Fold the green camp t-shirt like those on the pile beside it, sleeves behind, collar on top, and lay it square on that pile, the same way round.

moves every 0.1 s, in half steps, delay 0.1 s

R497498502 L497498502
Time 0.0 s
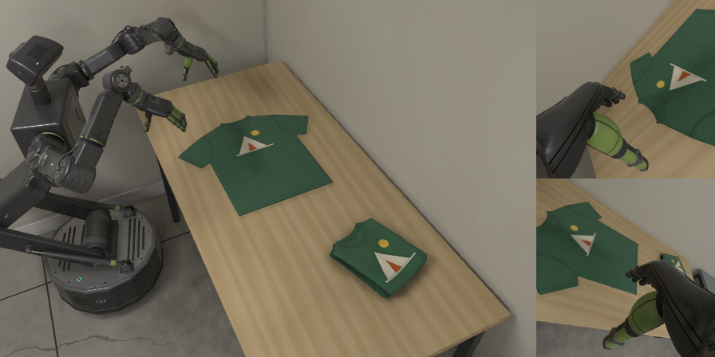C545 R409747561499600500599501515096t515488623i521606624m504606625r487607622l472604602e356735497 L428754645499600500401499484096t515512623i521394624m504394625r487393622l472396602e358740691

R497494502 L498494501
R498486501e500488500 L498486501e500488500
R498474501e500476500 L498474501e500476500
R497462502e500464500 L497462502e500466500
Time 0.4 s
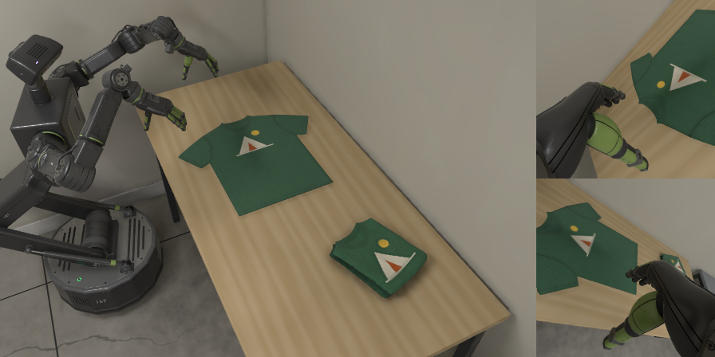C545 R409745561499600500599501515096t515488623i521606624m504606625r487607622l472604602e356734497 L428752645499600501401499484096t515512623i521394624m504394625r487393622l472396602e358739691

R497454502e501460502 L497454502e501460497
R497448502e502456503 L496448501e499454496
R498452501e501458502 L497452499e501456497
R498454501e501458502 L498456501e502458499
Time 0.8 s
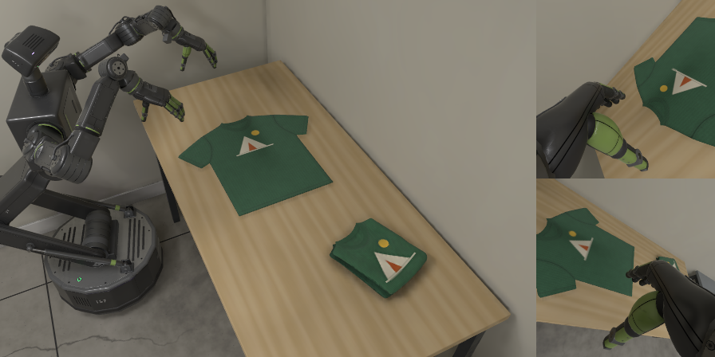C545 R409735561499600500599501515096t515488623i521606624m504606625r487607622l472604602e356726498 L428742645499600500401499484096t515512623i521394624m504394625r487393622l472396602e358730690

R498456501e500458500 L499456503e500460500
R497456502e500458500 L497456502e500460500
R497456502e501458502 L497456502e500460500
R497458502e500460500 L497460502e501460502
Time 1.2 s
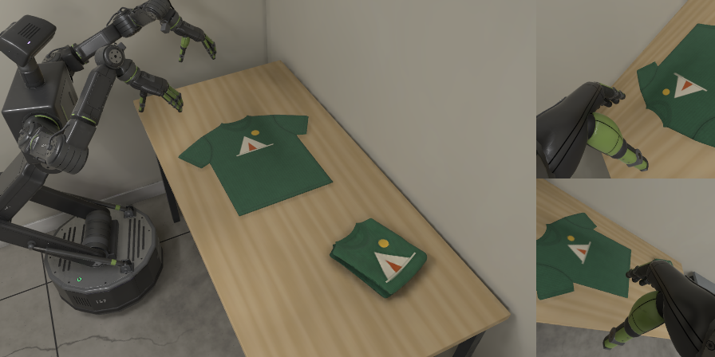C545 R409726561499600500599501515096t515488623i521606624m504606625r487607622l472604602e356716498 L428733644499600500401499484096t515512623i521394624m504394625r487393622l472396602e358721690

R497458502e500460500 L497460502e501460502
R498456501e500460500 L497458502e500460500
R498456501e501460502 L497456502e500460500
R497458502e500460500 L497458502e500460500
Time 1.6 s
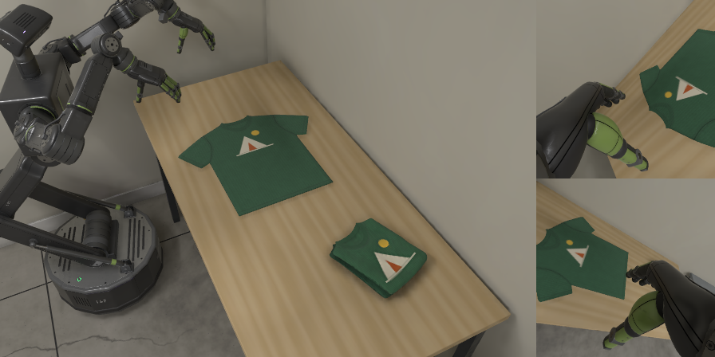C545 R409717561499600500599501515096t515488623i521606624m504606625r487607622l472604602e356707498 L428724645499600500401499484096t515512623i521394624m504394625r487393622l472396602e358712690

R497458502e500460500 L498458501e502460499
R497458502e502460499 L498458501e502460499
R497454502e503458501 L497454502e500458500
R497456502e500458500 L497458502e501458502
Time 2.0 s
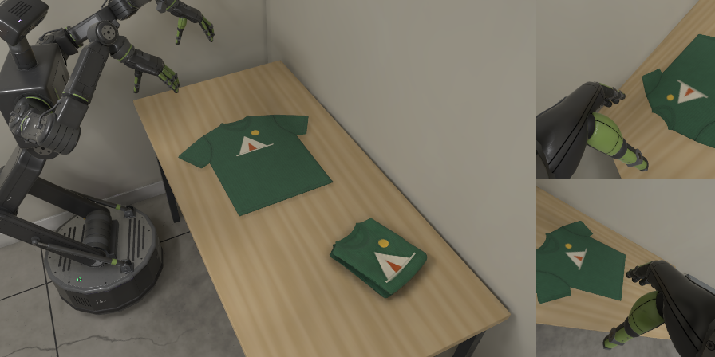C545 R409708561499600500599501515096t515488623i521606624m504606625r487607622l472604602e356698498 L428715644499600501401499484096t515512623i521394624m504394625r487393622l472396602e358703690

R497464502e501462497 L497464502e501464504
R497476502e499474496 L497478502e502474503
L497488502
hold
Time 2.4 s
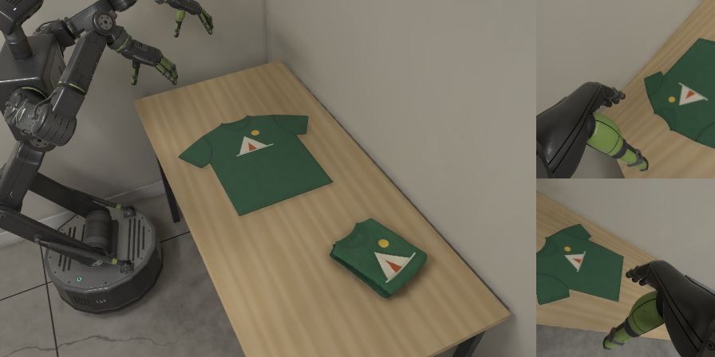C545 R409702561499600500599501515096t515488623i521606624m504606625r487607622l472604602e356690497 L428709645499600501401499484096t515512623i521394624m504394625r487393622l472396602e358695691

hold
hold
hold
hold
B503497502
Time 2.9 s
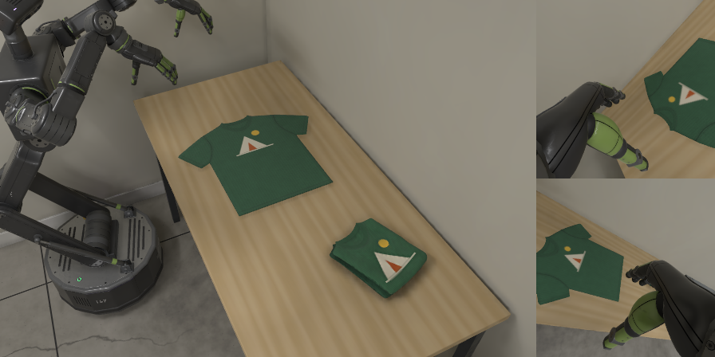C545 R409702561499600500599501515096t515488623i521606624m504606625r487607622l472604602e356690497 L428709645499600501401499484096t515512623i521394624m504394625r487393622l472396602e358695691

B508490505
B514482509
B521474512
B527467515
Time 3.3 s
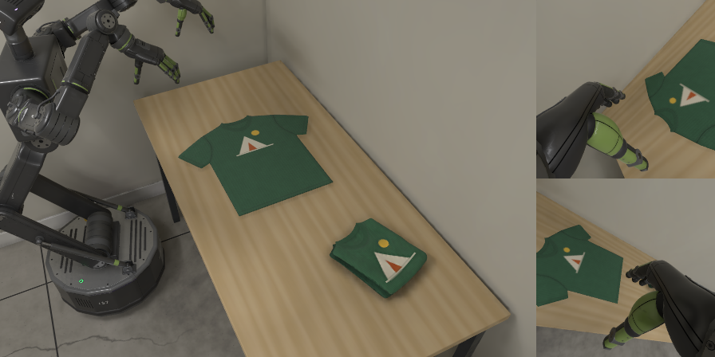C545 R412701560499600500599501516096t515488623i521606624m504606625r487607622l472604602e361690495 L430709645499600500402499482096t515512623i521394624m504394625r487393622l472396602e360695688

L504500492 B532461518
B536457521
B539453523
B542450525
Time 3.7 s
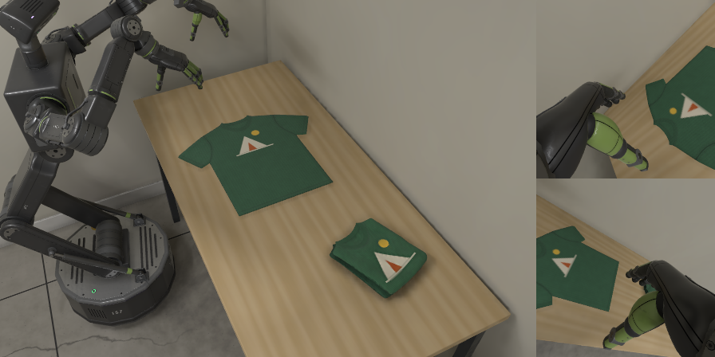C545 R431702552499600500598501522096t515488623i521606624m504606625r487607622l472604602e383690485 L445709637499600500403499477096t515512623i521394624m504394625r487393622l472396602e371695678

B543448526
B544447526
B543448525
B542450525
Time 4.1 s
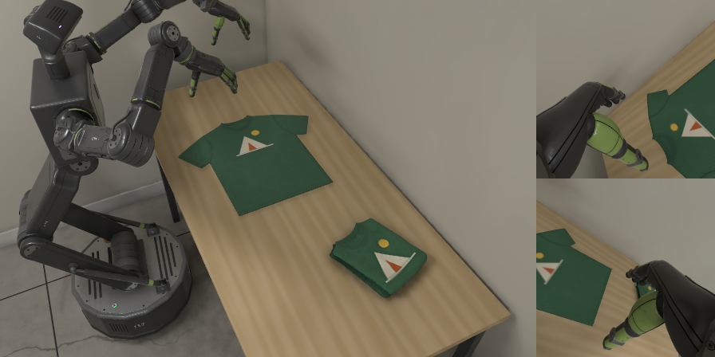C545 R457702544499600500596501529096t515488623i521606624m504606625r487607622l472604602e414690474 L464709630499600500405499470096t515512623i521394624m504394625r487393622l472396602e388695666

B539453524
B536456521
B532461519
B527467516
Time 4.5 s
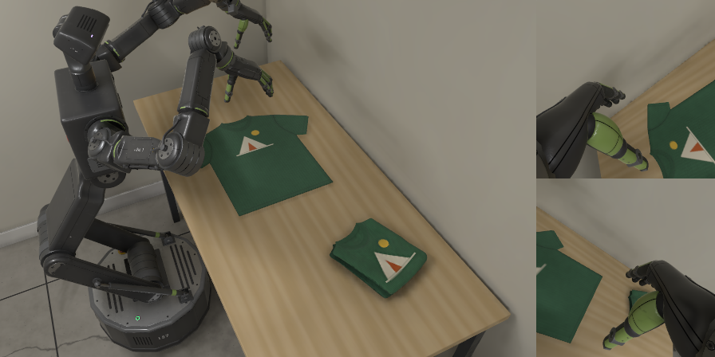C545 R481702539499600500593501536096t515488623i521606624m504606625r487607622l472604602e443690465 L482709625499600500407499463096t515512623i521394624m504394625r487393622l472396602e403695655

B522473513
B516480509
B510488506
hold
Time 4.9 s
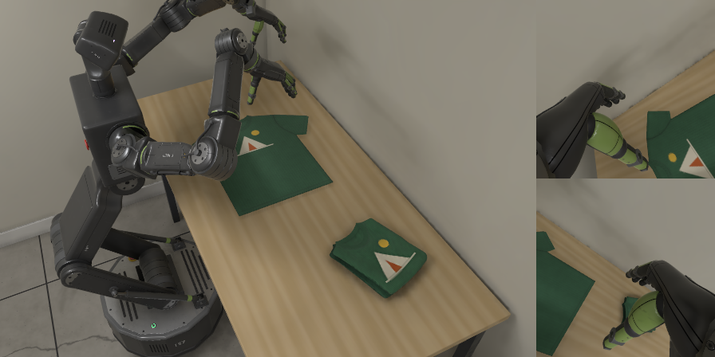C545 R496702536499600500592501540096t515488623i521606624m504606625r487607622l472604602e460690461 L493709622499600500409499459096t515512623i521394624m504394625r487393622l472396602e413695650

hold
hold
hold
hold
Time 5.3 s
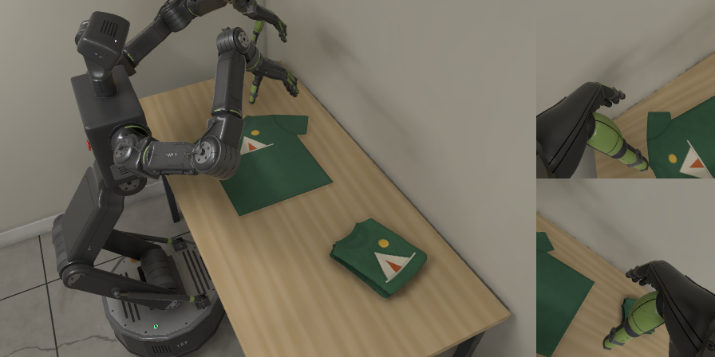C545 R496701537499600500592501540096t515488623i521606624m504606625r487607622l472604602e462690461 L493709623499600500409499459096t515512623i521394624m504394625r487393622l472396602e413695649

hold
hold
hold
hold
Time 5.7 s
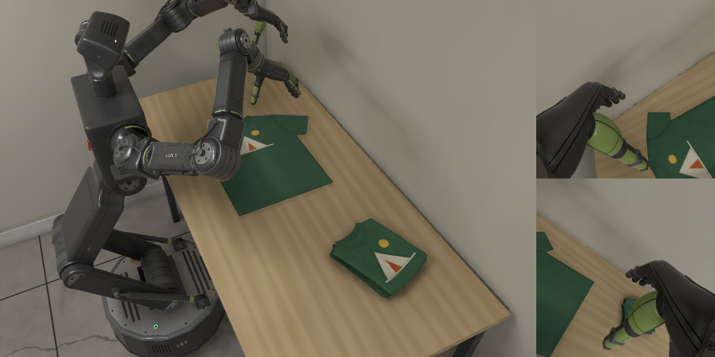C545 R497702536499600500592501540096t515488623i521606624m504606625r487607622l472604602e462690461 L494709622499600500409499459096t515512623i521394624m504394625r487393622l472396602e414695649

hold
R497500502501500502500
R497502507504502502500
R495504513508502504500
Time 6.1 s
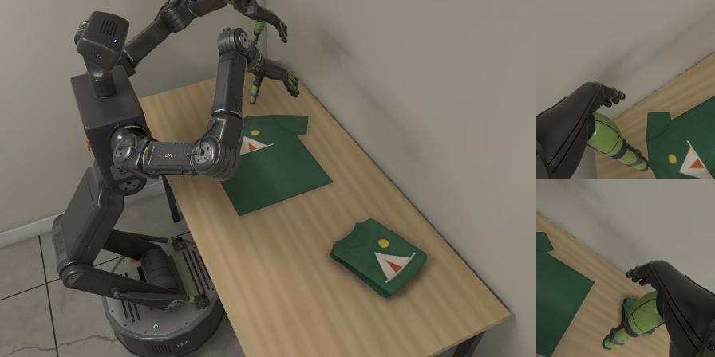C545 R496702536498600500592501540096t515488623i521606624m504606625r487607622l472604602e462690461 L493709622499600500409499459096t515512623i521394624m504394625r487393622l472396602e414695649

R489504520511504509500e501500502
R487508526516506513500e500500500
R484508533520506515500
R480512538523508518500e501502502
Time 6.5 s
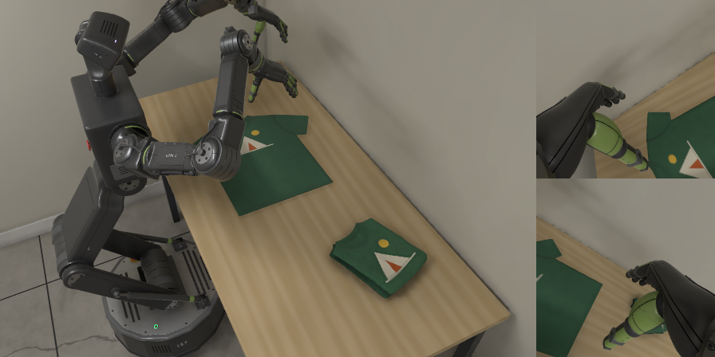C545 R495703541492599509593504537096t515488623i521606624m504606625r487607622l472604602e462691461 L494709622499600500409499459096t515512623i521394624m504394625r487393622l472396602e414695649

R478512542526512523500e500500500
R475510544528514529500e500500500
R473508548531516534500e502502499
R470508552535520539500e502504499
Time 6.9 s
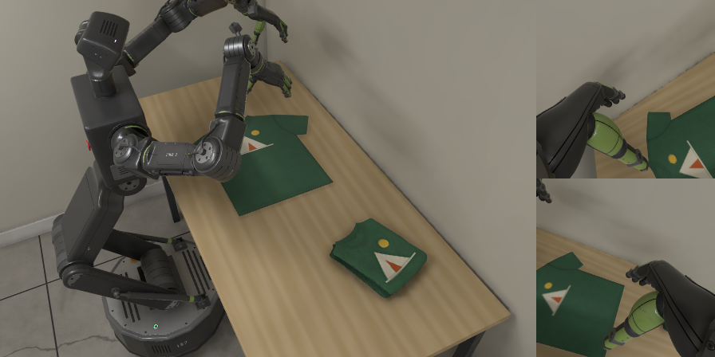C545 R490706550477593528594514531096t515488623i521606624m504606625r487607622l472604602e462691461 L494709622499600500409499459096t515512623i521394624m504394625r487393622l472396602e414695649

R470504555536524545500e502504499
R472500554536528553500e503504501
R472496554538530559500e503504501
R476492553538534566500e502506499
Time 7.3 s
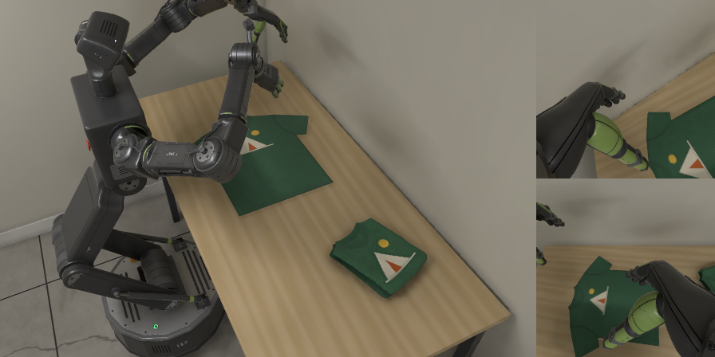C545 R484707563457570557590538521096t515488623i521606624m504606625r487607622l472604602e463691461 L494709622499600500409499459096t515512623i521394624m504394625r487393622l472396602e414695649

R481488550536538573500e502506499
R489484547535542578500e503506501 L497498499
R501480543535544585500e502506499
R513480537534548591500e502506499
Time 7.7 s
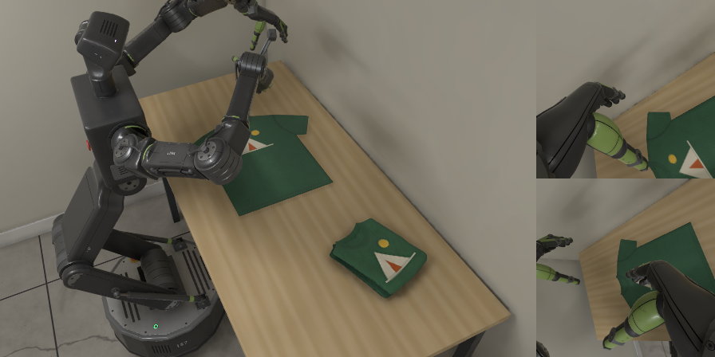C545 R480703575451524584564576515096t515488623i521606624m504606625r487607622l472604602e463692461 L494709622499600500409499459096t515512623i521394624m504394625r487393622l472396602e414695649

R526484531531550598500e502506499
R536490524530552603500e502504499
R549498515530552606500e502508496
R561506507527554610500e504508499
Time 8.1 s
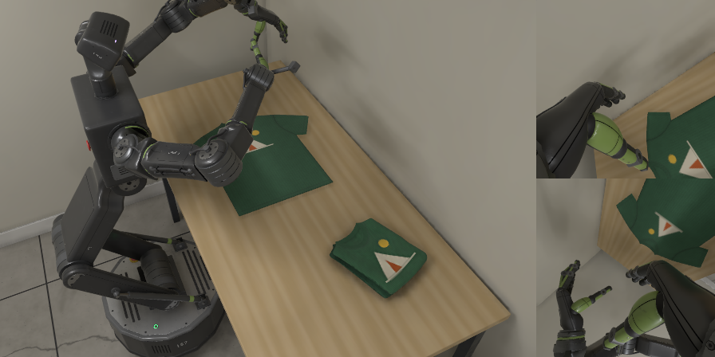C545 R488698582487477597505597524096t515488623i521606624m504606625r487607622l472604602e463693460 L494709622499600500409499459096t515512623i521394624m504394625r487393622l472396602e414695649

R571520497528556614500e503508501
R575532489531558615500e502506499
R580546479532560616500
R579556470535560617500
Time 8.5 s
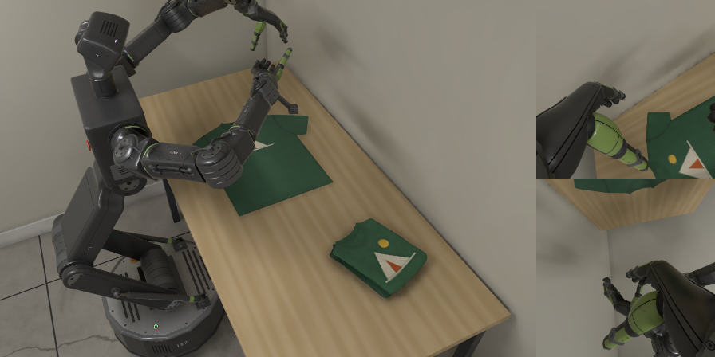C545 R506702581551473581448566555096t515488623i521606624m504606625r487607622l472604602e463695460 L494709622499600500409499459096t515512623i521394624m504394625r487393622l472396602e414695649

R579562463540566614500
R578556458545570607500
R571538463548572593500
R559516473544568574500
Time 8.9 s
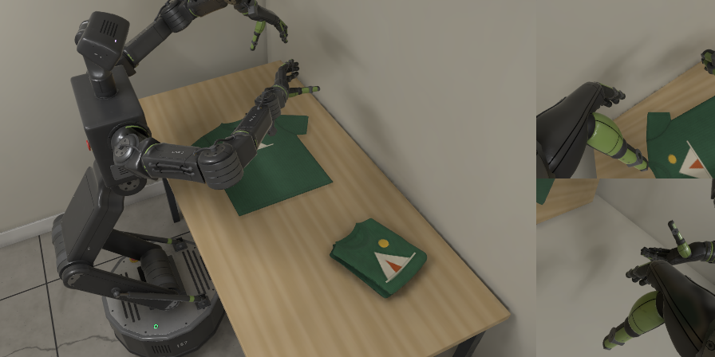C545 R525717571589517542457496590096t515488623i521606624m504606625r487607622l472604602e464696460 L494709622499600500409499459096t515512623i521394624m504394625r487393622l472396602e414695649

R543498485537562557500
R529492492531558549500
R515494494525554546500e518492544
R505506489520552547500e518500541
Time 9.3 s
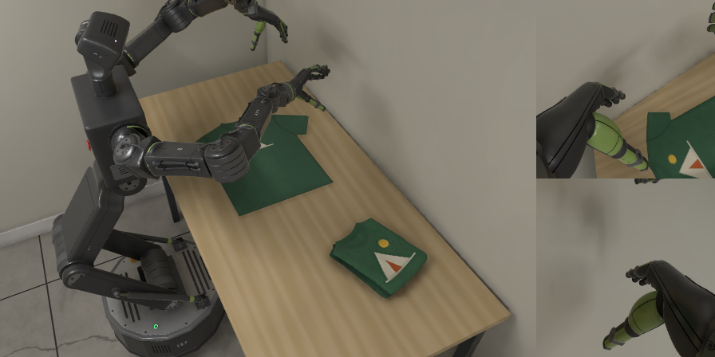C545 R536722565584553510514461591096t515488623i521606624m504606625r487607622l472604602e468695467 L494709622499600500409499459096t515512623i521394624m504394625r487393622l472396602e414695649

R497524478517554546500e516500537
R493536466515556546500e514502531
R491548455514558544500
R490552446512560542500
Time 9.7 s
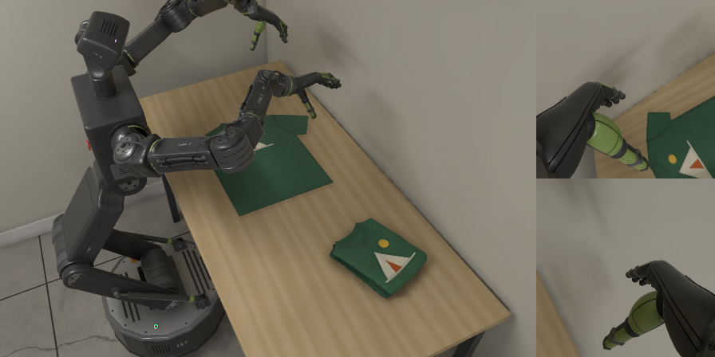C545 R535728560560579489562463569096t515488623i521606624m504606625r487607622l472604602e471695474 L494709622499600500409499459096t515512623i521394624m504394625r487393622l472396602e414695649

R489552439511562536500
R487548436507564531500
R484544438504562527500
R479538442503558522500
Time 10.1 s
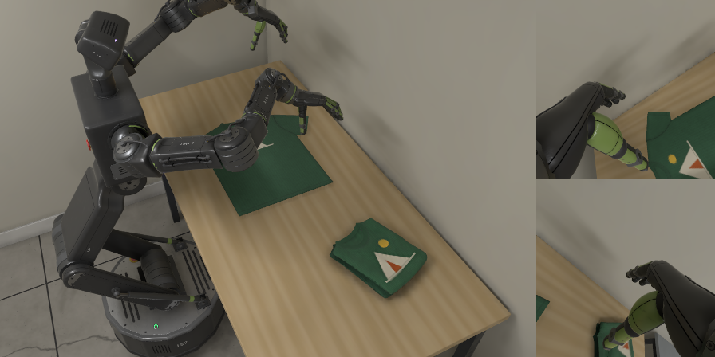C545 R532740546527593476594481529096t515488623i521606624m504606625r487607622l472604602e473697477 L494709622499600500409499459096t515512623i521394624m504394625r487393622l472396602e414695649

R477530445500552517500
R477524453497548514500e502500510
R476520458496542512500
R478514464497536509500
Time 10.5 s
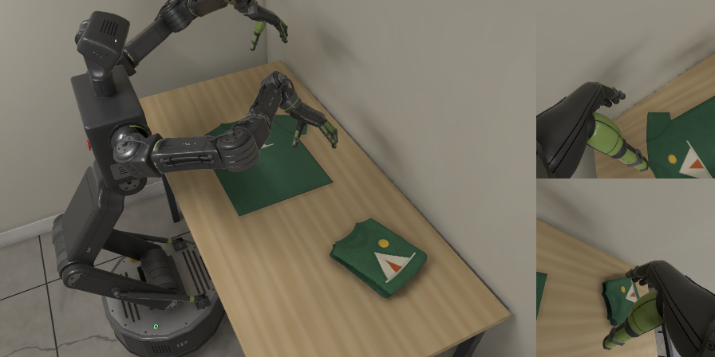C545 R526748534502596471599495489096t515488623i521606624m504606625r487607622l472604602e474699478 L494709622499600500409499459096t515512623i521394624m504394625r487393622l472396602e414695649

R480510470496532508500
R483506475495526506500
R485504481495520503500
R488502486497514502500
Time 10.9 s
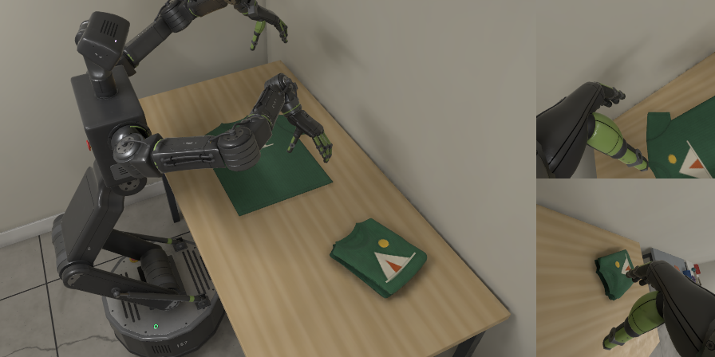C545 R522751527489595470594500466096t515488623i521606624m504606625r487607622l472604602e474699479 L494709622499600500409499459096t515512623i521394624m504394625r487393622l472396602e414695649

R493500493498508501500
hold
hold
hold
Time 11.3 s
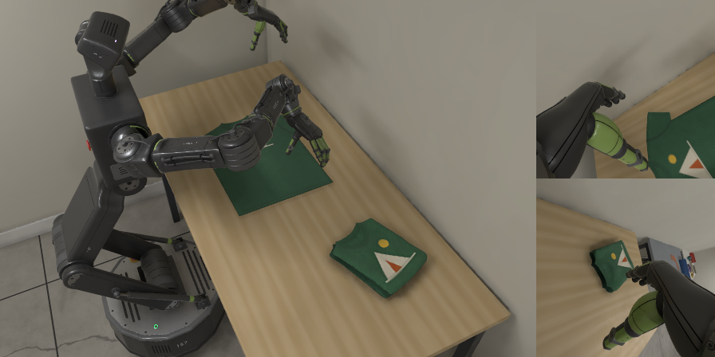C545 R520751525486594469591500459096t515488623i521606624m504606625r487607622l472604602e474700479 L494709622499600500409499459096t515512623i521394624m504394625r487393622l472396602e414695649

R496496501
R497498502t500501500i500499500m500499500r500499500l500499500 L495502503t500499500i500501500m500501500r500501500l500501500
R497502509502496499500 L492512510
R500508517503492501500t500502500m500499500r500498500l500499501 L491522518t500498500r500502500l500501501
R500514524504490499500i500499501m500498500 L490530524i500501501m500502500r500502500
R501516526504488499500t500503501i500497501m500496500r500497500l500498502 L487538526t500497501i500503501m500504500r500503500l500502502
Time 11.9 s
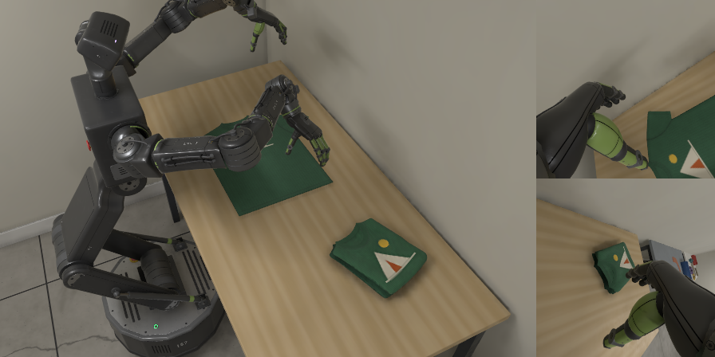C545 R520752527487594470592501462096t515489623i521604624m504606625r488605622l472603602e474700480 L493712624499600500409499459096t515511623i521396624m504395625r488394622l472397602e413697651

R501518529506486501500t500502501 L486544529t500498501
R499522530507484500500t500504501i500496501m500499500r500496500l500497502 L486550532t500496501i500504501m500501500r500504500l500503502
R500526532507484500500t500509502i500496501 L484556533t500491502i500503501
R501528533509482499500t500505500i500495500m500495500r500495500l500497501 L482560534t500495500i500505500m500505500r500505500l500503501
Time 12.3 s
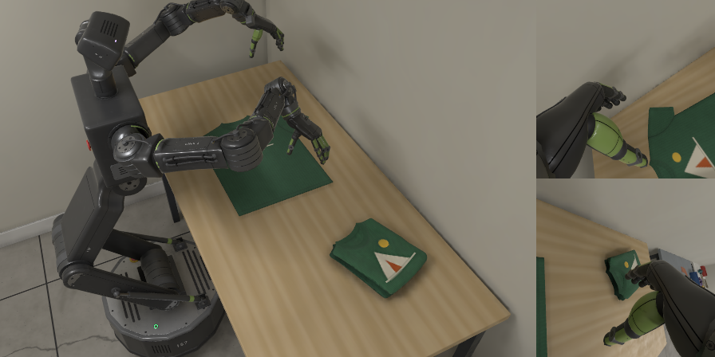C545 R521757533489596472596502471094t515492624i521601625m504602625r488602622l472600605e475703481 L491722630499600500409499459094t515508624i521399625m504398625r488398622l472400605e409704657

R502532535509480499500e505512507 L483566536e471536532
R502536535509478499500t500502499i500498499m500495500r500495500l500499501 L483572536t500499499m500505500r500505500l500501501
R502536535510478500500i500497500m500495500r500496500l500498501 L485574535t500498500i500503500m500505500r500504500l500502501
R503540532510478500500t500510501i500495501m500497500r500494500l500495502 L487576534t500489501i500505501r500506500l500505502
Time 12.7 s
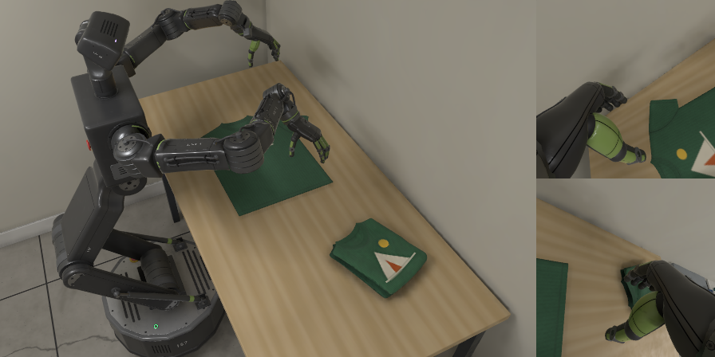C545 R522765541494597477599503486083t515498624i521596625m504597625r488597622l472597606e476706482 L487736637499600500409499459084t515502624i521404626m504403625r488403622l472403606e403712665

R503540529512476499500t500502500i500498500m500499500r500499500l500498501 L487580531499500498500t500498500i500501500m500501500r500501500l500502501
R501544526512476499500t500505500i500496500m500495500r500495500l500495502 L486582529t500497500i500503500m500505500r500505500l500505502
R502544523512476499500r500495500l500496502 L487582526t500499499i500502499m500505500r500505500l500504502e474536515
R502544520512476499500t500504500i500496500m500494500l501493502e502524496 L490582524t500497500i500509500m500505500l501507502
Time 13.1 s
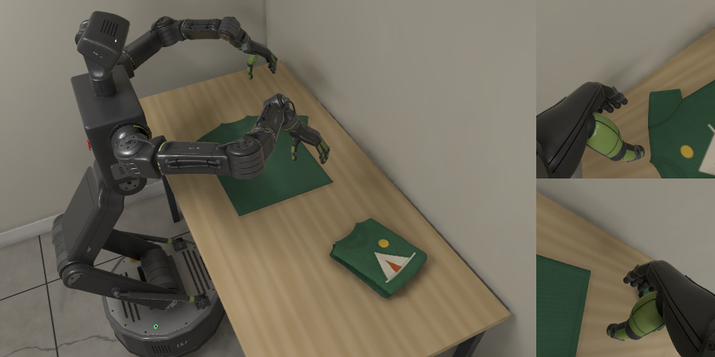C545 R524774548497599484600504504074t515504625i521592626m504594625r488592622l472594607e477711482 L485754644499600500409499459075t515497625i521407626m504407625r488408622l472406607e396722670

R503544518510478500500t500504500i500496500m500495500r500495500 L490582521t500496500i500504500m500505500r500505500
R501542516509478499500t500504500m500495500r500495500l500495500 L493578517t499495500i500505500m500505500r500505500l500505500
R501548512509478499500t500504500i500496500m500495500r500495500l500496500 L491584516i500504500m500505500r500505500l500504500
R502544510512478499500t500504500i500496500m500495500r500496500 L493576515t500496500m500505500r500504500
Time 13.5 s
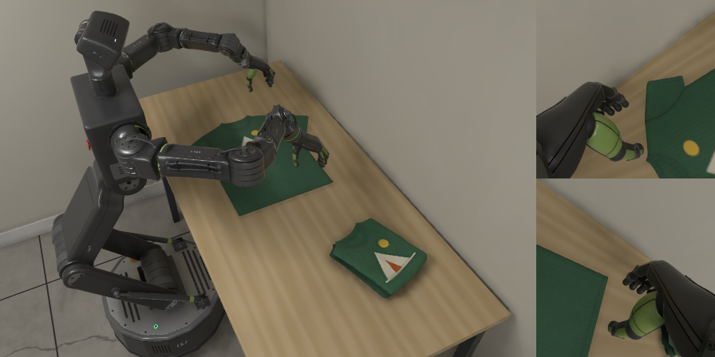C545 R524785552499600490598503522063t515508625i521587626m504586625r488585622l473586609e477717480 L483772649499600500409499459064t515492625i521414626m504414625r488415622l473414609e391729672

R501542509510480500500t500504500i500496500m500495500 L494572512t500496500i500504500m500504500
R500540507509482499500i500496500m500497500 L494568509t501490500i500505500
R499538506507486500500t500510499i500495500m500497500 L496562508t500499500i500501500
R501536504504490499500t499500500i500499500m500499500e502512506 L496558508t500501500i500501500m500501500
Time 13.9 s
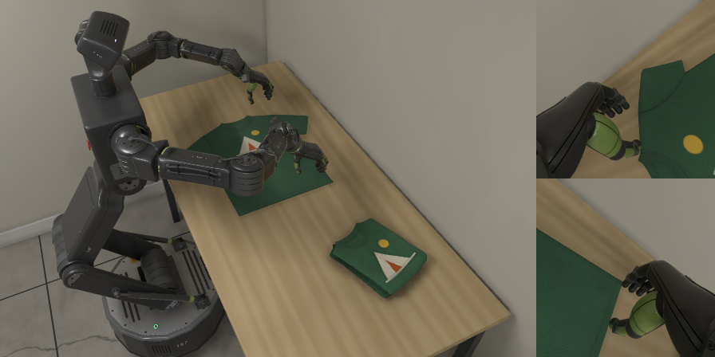C545 R525794555500600497593501536054t515513625i521582626m504581625r488581622l473583609e477723477 L482789652499600500409499459052t515486625i521419626m504419625r488419622l473417609e388737672

R501530504t500498500i500499500e502514510 L496550505t500503500i500499500
R499526503502498499500t500496500i500501500m500501500e502518510 L497544502t500501500
R498522501e502514510 L498536501501500497500
R498518501 L497530499
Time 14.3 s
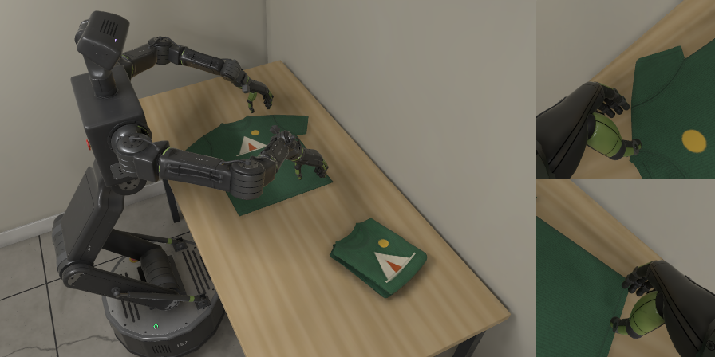C545 R525802556500600499591500541051t515514624i521580626m504580625r488581622l473583609e477726478 L481800653499600500409499459052t515487625i521420626m504420625r488419622l473417609e388741671

L498512501
R497500499
hold
hold
hold
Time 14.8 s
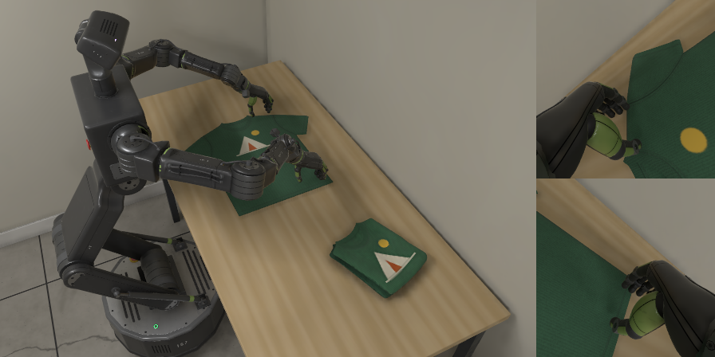C545 R525804556500600500591500541052t515514624i521580626m504580625r488581622l473583609e477727479 L481805654500600500409500459052t515487625i521420626m504420625r488419622l473417609e387743671

hold
L497496499
R496496498 L496494498
hold
R499496498
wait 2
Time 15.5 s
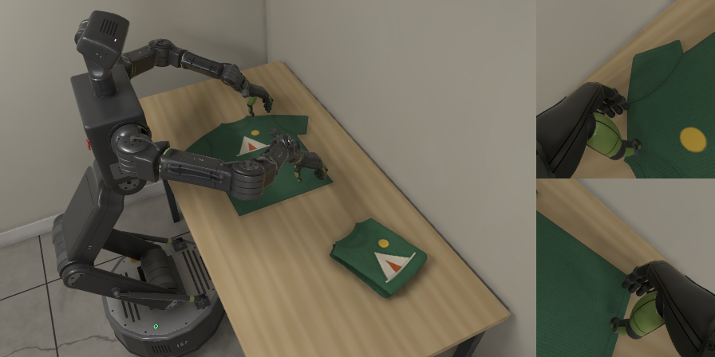C545 R525804556500600500591500541052t515514624i521580626m504580625r488581622l473583609e477727479 L481804653500600500409500459052t515487625i521420626m504420625r488419622l473417609e387743671

R497500499 L499500498
R497504499 L499504496
R497508499 L501506494
R497508499 L501508494
R497510499 L501512494
